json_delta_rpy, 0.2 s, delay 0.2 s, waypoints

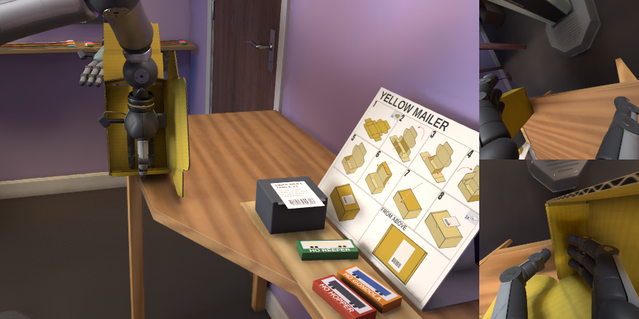R 449 -133 863, 1 6 -100, 10 99 6, 26, tips 0 -23 145, 23 21 146, 0 21 146, -23 22 147. L 397 226 938, -26 -47 -85, 43 73 -53, 126, tips 0 95 132, 23 -93 134, 0 -93 134, -23 -93 134. Base. Camera 258 -1339 1386, 31 87 -38, 95 -32 5

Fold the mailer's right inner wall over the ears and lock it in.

{"right": {"position": {"x": -7.1, "y": -4.4, "z": -0.7}, "rotation": {"roll": 7.0, "pitch": -0.7, "yaw": 0.2}, "grip": 0.22, "thumb": {"thumb_x": 0.0, "thumb_y": -0.7, "thumb_z": 0.4}, "index": {"index_x": 0.0, "index_y": 0.3, "index_z": 0.1}, "middle": {"middle_x": 0.0, "middle_y": -0.4, "middle_z": 0.3}, "ring": {"ring_x": 0.0, "ring_y": 0.5, "ring_z": -0.1}}, "left": {"position": {"x": 0.0, "y": -0.9, "z": 0.0}, "rotation": {"roll": 0.1, "pitch": 0.0, "yaw": 0.0}, "grip": 0.99, "thumb": {"thumb_x": 0.0, "thumb_y": 0.7, "thumb_z": -0.8}, "index": {"index_x": 0.0, "index_y": 0.2, "index_z": 0.4}, "middle": {"middle_x": 0.0, "middle_y": 0.2, "middle_z": 0.5}, "ring": {"ring_x": 0.0, "ring_y": 0.1, "ring_z": 0.1}}, "base": {"forward": -0.1, "left": -0.2, "turn_left": -0.1}}
